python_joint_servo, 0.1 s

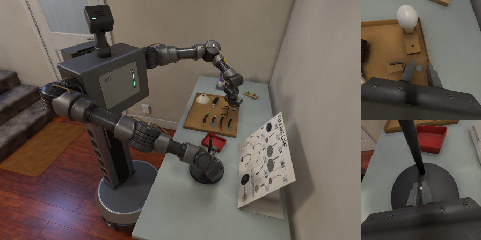R joints 79 -12 -132 30 -21 64 -131, 573 101 42, -38 59 -71, 84 55 0, 9. L joints 93 59 -130 80 -66 -23 -158, 472 671 46, 2 54 -84, 100 -5 0, 31. Torso joints 710. Base. Camera 858 -532 863, -46 64 -62, 81 59 0
right.servo_j([1.371, -0.218, -2.297, 0.523, -0.375, 1.125, -2.286])
right.gripper.move(0.009)
left.servo_j([1.629, 1.025, -2.264, 1.399, -1.151, -0.403, -2.754])
left.gripper.move(0.031)
torso.move(0.710)
base.move(0.000, 0.000, 0.000)

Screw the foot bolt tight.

right.servo_j([1.374, -0.206, -2.279, 0.549, -0.385, 1.095, -2.283])
right.gripper.move(0.007)
left.servo_j([1.628, 1.024, -2.264, 1.397, -1.151, -0.402, -2.755])
